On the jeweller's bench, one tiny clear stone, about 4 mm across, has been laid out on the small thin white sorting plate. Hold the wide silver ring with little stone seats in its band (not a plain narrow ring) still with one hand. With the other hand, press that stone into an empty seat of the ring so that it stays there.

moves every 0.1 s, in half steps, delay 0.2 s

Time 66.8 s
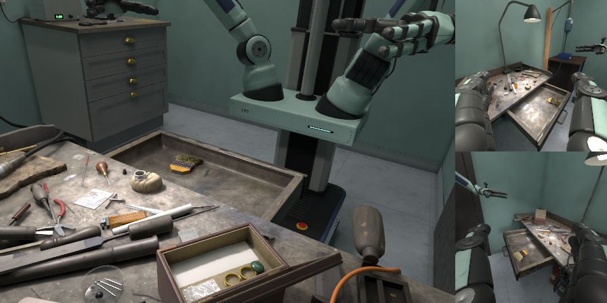C527 R423519505554507416416498446152t500408677i515590678m485590678e462481595 L567517417402507482481494598152t500592677i515409678m485409678e652465504

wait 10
R500496500 L500496500
R500484500e500484500 L500484500e500484500
R500470500e500468500 L500470500e500468500
R500456500e500458500 L500456500e500458500
R500448500e503456501 L500448500e502456506
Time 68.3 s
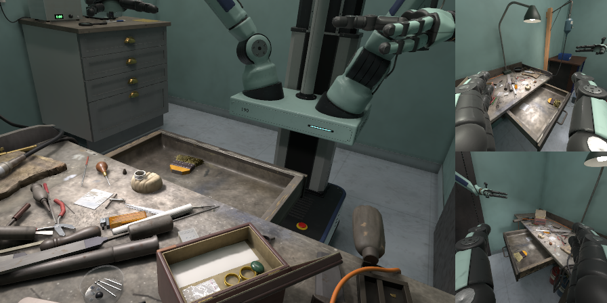C527 R423516505554507416416498446152t500408677i515590678m485590678e462478595 L567513417402507482481494598152t500592677i515409678m485409678e652462504

R500448500e503454501 L500448500e502456506
R501454502e502456499 L501454502e501456502
R500458500e500456500 L500458500e500458500
R500458500e500458500 L500458500e500458500
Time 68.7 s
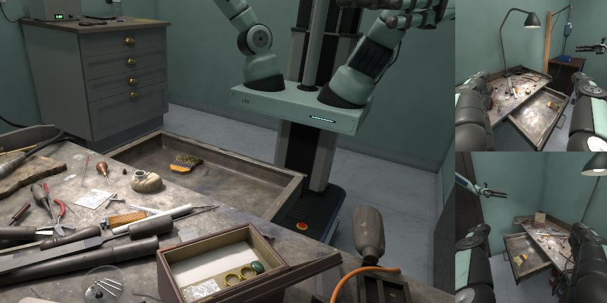C527 R423504505554507416416498446152t500408677i515590678m485590678e462468595 L567501418402507482481494598152t500592677i515409678m485409678e652453505

R500458500e500458500 L500458500e500458500
R502458499e500458500 L500458500e500458500
R500460500e500458500 L500460500e500458500
R500460500e500458500 L500460500e499458498
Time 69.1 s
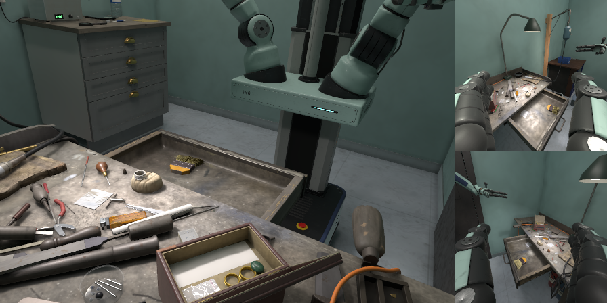C527 R423495505554507416416498446152t500408677i515590678m485590678e462459595 L567492417402507482481494598152t500592677i515409678m485409678e652444505

R500466500e497460499 L500466500e498458494
R500480500e496470500 L500480500e498468494
R500494500
hold
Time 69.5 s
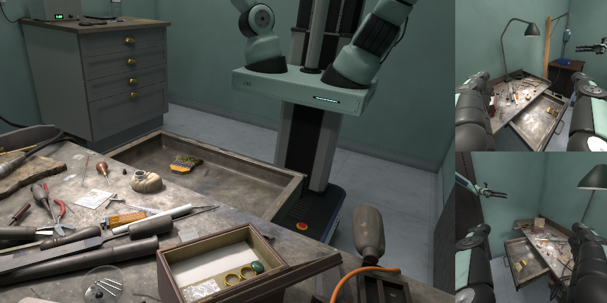C527 R423490505554507416416498446152t500408677i515590678m485590678e462451595 L567487417402507482481494598152t500592677i515409678m485409678e652436504

hold
hold
hold
R502514482506508500500t500501500i500499500m500499500 L476516498502496493500t500499500i500502500m500502500
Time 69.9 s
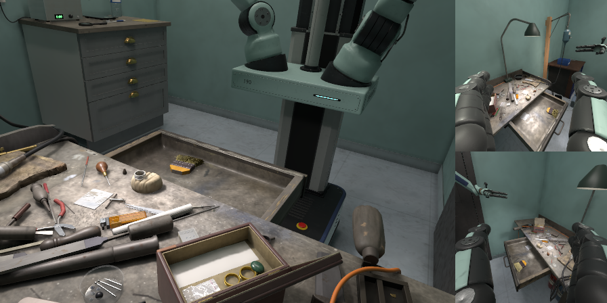C527 R423490505554507416416498446152t500408677i515590678m485590678e462451595 L567487417402507482481494598152t500592677i515409678m485409678e652435504

R505530462511516502500t500505500i500495500m500495500 L451536495505492485500t500495500i500505500m500505500
R507540444518522502500 L429552492508488480500t500492500i500508500m500508500
R506548436522526502500t500504500i500496500m500496500 L419562490509484478500t500490500i500509500m500509500
R508552431523528504500t500504500i500496500m500496500 L411566491509484473500t500490500i500510500m500510500
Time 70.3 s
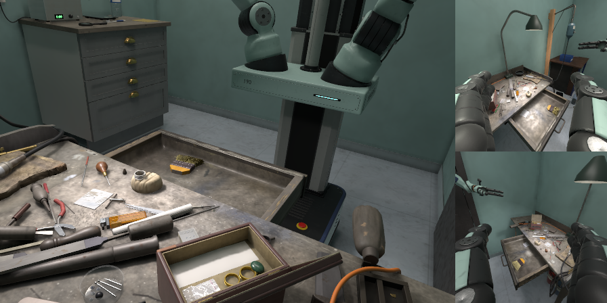C527 R424496496544515412410502456149t500413677i515585678m485585678e465449593 L556495416404518476475493597146t500585677i515417678m485417678e650435503

R508554431523530504500i500496500m500496500 L411566491511484472500t500491500i500510500m500510500
R508554431523530504500t500503500i500496500m500496500 L411566491509484473500t500493500i500511500m500511500
R508552431523530504500t500503499i500496499m500496499 L410566489509482473500t500494500i500511500m500511500
R508552429525530504500i500496499m500496499 L410566489509482473500t500494500i500511500m500511500
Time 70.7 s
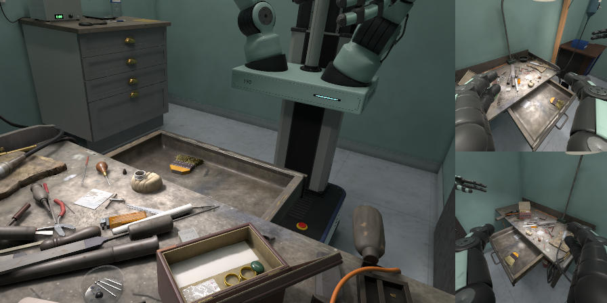C527 R425507483528529408404505472141t500417677i515581679m485581679e470445590 L540508414411535470465492593125t500575677i515428678m485428678e642436498

R506552431525530504500t500503500i500496500m500496500 L411564491509484473500t500494500i500511500m500511500
R507546440521526505500t500503500i500495500m500495500 L424554492506486476500t500493500i500511500m500511500
R507538450517522504500t500504500i500495500m500495500 L438544493506486481500t500492500i500504500m500504500
R505534456514520503500t500504500i500495500m500495500 L444540493506488483500t500491500i500504500m500504500
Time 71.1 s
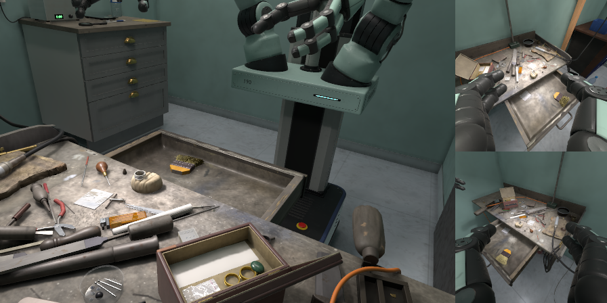C527 R426519468508545411400506494130t500421677i515574678m485574678e474443586 L520523411424554463453494588101t500566677i515443678m485443678e628438490

R505532457514518503500t500504500i500495500m500495500 L444540493504490483500t500491500i500503500m500503500
R505532456516518503500t500503500i500495500m500495500 L444540493504490483500t500501500i500502500m500502500
R505532457514518503500t500503500i500495500m500495500 L446538492505490485500t500492500i500510500m500510500e393508521
R507534455514518503500t500504500i500495500m500495500 L441540492504490483500t500501500i500501500m500501500e382516527
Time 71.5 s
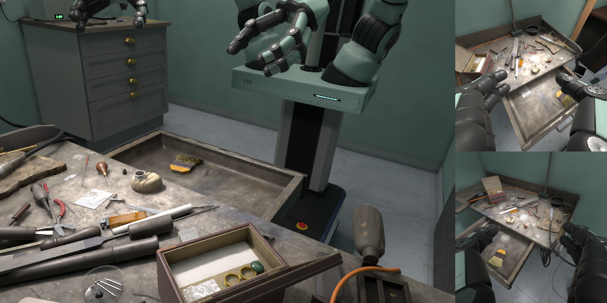C527 R427525459497553415400504506121t500426677i515569678m485569678e475443579 L511531410432562461447495585091t500559677i515445678m485445678e611440489

R506544447515518501500t500504500i500495500m500495500 L436550490506488481500t500497500e371528531
R505550438518520502500t500504500i500495500m500495500 L432554489508488482500t500499500e363540532
R501560434516520503500t500504500i500495500m500495500 L430562484508488482500e369556521
R500566432513516501500t500504500i500494500m500494500 L430568477508490482500e384572503
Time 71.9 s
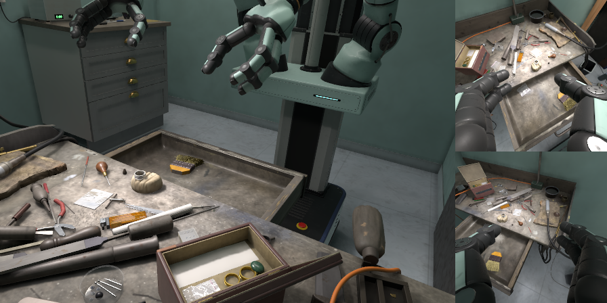C527 R427535449486562423402502519111t500430677i515563678m485563678e477445567 L498541408444572460441498580087t500557677i515447678m485447678e585445495

R496576431513512500500t500504500i500495500m500495500 L429578471509492484500e399584482
R495578429510510498500t500505500i500495500m500495500 L431580468510492486500e415592468
R495576436508510499500t500505500i500495500m500495500 L437576468510492488500e430596462
R495570442508508499500t500505500i500495500m500495500 L442570470509492490500
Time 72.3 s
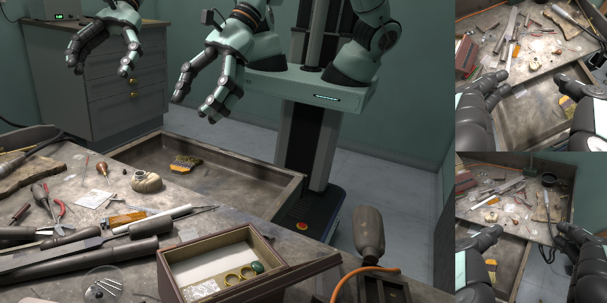C527 R427550434480569430404501529100t500435677i515557678m485557678e481453545 L483557402456582463436500577086t500555677i515447678m485447678e563463492

R496560448507506497500t500505500i500495500m500495500 L448562475507494491500
R497548458506506498500t500505500i500495500m500495500 L458550479506496493500
R498534471t500504500i500495500m500495500 L472534487505498496500
R500514487501502502500t500504500i500495500m500495500 L487514494
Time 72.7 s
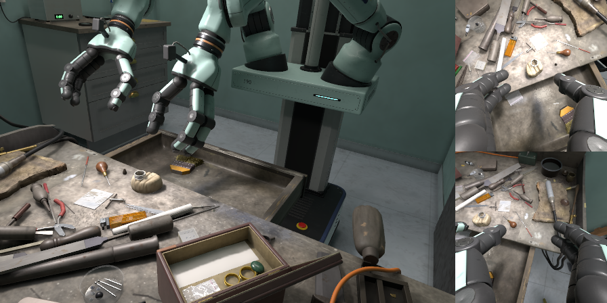C527 R426565423478573436406501534086t500442677i515551678m485551678e486464528 L471572396464587467432500573086t500555677i515447678m485447678e551484486

Rt500504500i500495498m500495498
R501498502t500505500i500495496m500495496
Rt500505500i500494493m500494493
Rt500505500i500495492m500495492
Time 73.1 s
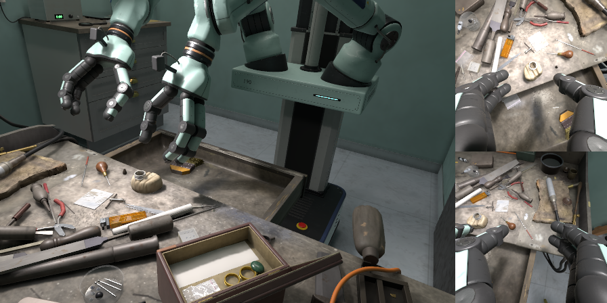C527 R426565422477573436406500534076t500446677i515545676m485545676e486466526 L470573396465588467432500573086t500555677i515447678m485447678e550488484

Rt500505499i500496492m500496492
R500500500t500505497i500496492m500496492
Rt500505495i500496492m500496492
Rt500505492i500495494m500495494
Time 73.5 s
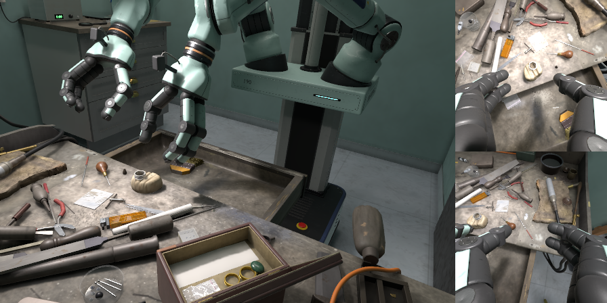C527 R425566422477573436406500534063t500452675i515538666m485538666e486466526 L470573396464588467432500573086t500555677i515447678m485447678e550487484

Rt500505493i500495497m500495497
Rt500506491i500495499m500495499
Rt500505492i500495500m500495500
Rt500504493i500495500m500495500
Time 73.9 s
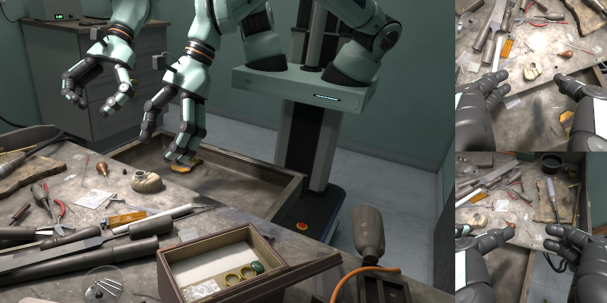C527 R425566422477573436406500534048t500461664i515531660m485531660e486466526 L470573396464587467432500573086t500555677i515447678m485447678e550487484

Rt500503496i500495500m500495500
Rt500504498i500495500m500495500
Ri500495500m500495500
Rt500503500i500495500m500495500
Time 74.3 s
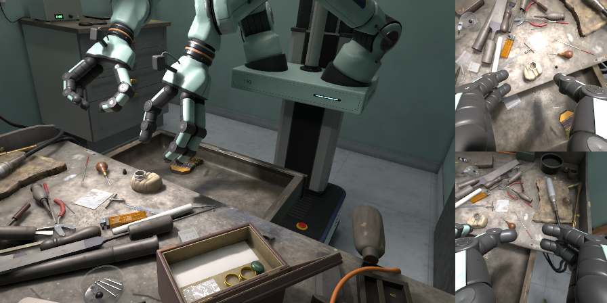C527 R425566422477573436406500534037t500466659i515525660m485525660e486466526 L470573396464587467432500573086t500555677i515447678m485447678e550487484

Rt500504500i500495500m500495500
Rt500506500i500495500m500495500
Rt500506500i500495500m500495500
Rt500506500i500495500m500495500
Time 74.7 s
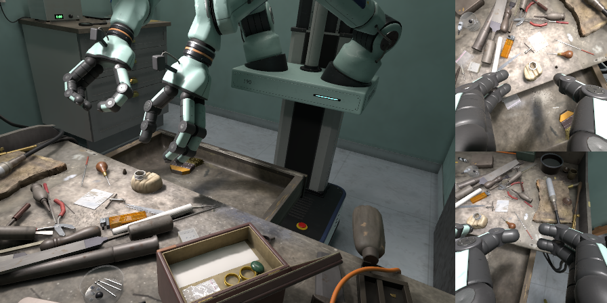C527 R425566422477573436406500534028t500470659i515520660m485520660e486466526 L470573396464587467432500573086t500555677i515447678m485447678e550487484

Rt500505500i500495500m500495500
Rt500505500i500495500m500495500
Rt500505500i500495500m500495500
Rt500505500i500495500m500495500
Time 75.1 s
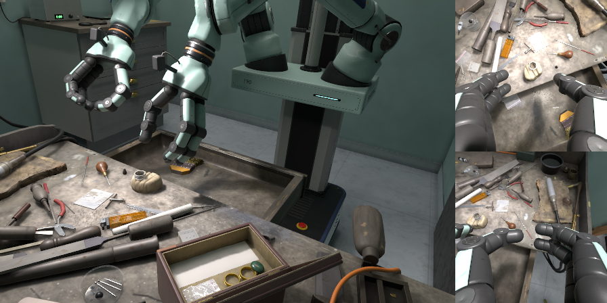C527 R425566422477573436406500534014t500477659i515514660m485514660e486466526 L470573396464587467432500573086t500555677i515447678m485447678e550487484

Rt500505500i500495500m500495500
Rt500505500i500495500m500495500
Rt500505500
Rt500506500 Lt500501500i500501500m500501500
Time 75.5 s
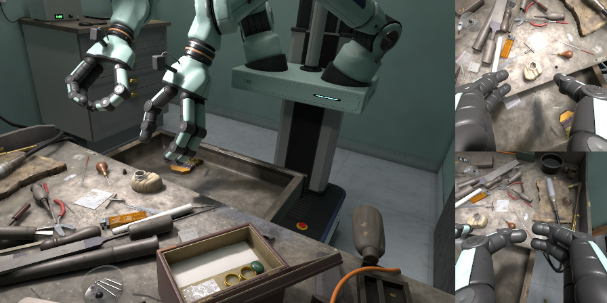C527 R425566422477573436406500534002t500483659i515508660m485508660e486466526 L470573396464587467432500573086t500555677i515447678m485447678e550487484

Rt500506500 L499508498t500497500i500504500m500504500
Rt500506499 L496518495i500505500m500505500
Rt500501499i500499500m500499500 L491528493t500496500i500505500m500505500
Rt500505496i500495497m500495497 L489534493501502497500t500496500i500505500m500505500
